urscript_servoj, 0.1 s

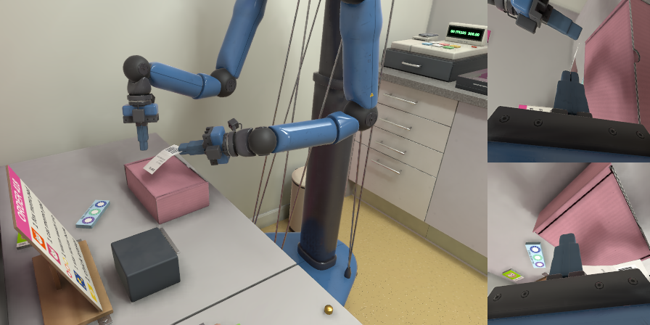R joints -10 20 94 10 -107 -51, 555 -90 138, 9 19 -98, -90 43 0, 0. L joints -6 -19 110 69 -37 25, 480 43 165, 74 -65 -19, -22 4 -97, 0. Torso joints 726. Base. Camera 814 923 608, -46 -76 -46, -86 51 0
servoj([-0.1830, 0.3474, 1.6420, 0.1741, -1.8609, -0.8823]) # right
rq_move(255) # right
servoj([-0.1132, -0.3242, 1.9259, 1.2075, -0.6469, 0.4317]) # left
rq_move(255) # left
set_torso([0.726])
set_base([0.000, 0.000, 0.0000])

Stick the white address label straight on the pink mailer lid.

servoj([-0.2362, 0.3678, 1.6135, 0.1656, -1.8450, -0.8346]) # right
servoj([-0.1948, -0.3234, 1.8998, 1.1488, -0.5774, 0.5099]) # left
set_base([0.000, 0.000, 0.0002])
